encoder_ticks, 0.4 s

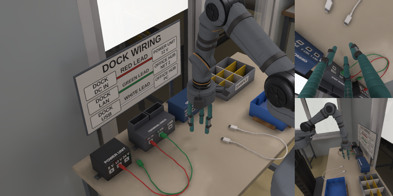R joints 9 7 57 110 -4 15 -106, 555 -117 74, 1 0 -100, -100 6 -1, 50. Torso joints 882. Base. Camera -48 754 1039, 56 -56 -61, -74 -67 -7
2146,2125,2693,3295,2007,2220,842,50,882,0,0,2048

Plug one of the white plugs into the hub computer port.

2247,2168,2688,3335,2012,2181,777,50,882,0,0,2048
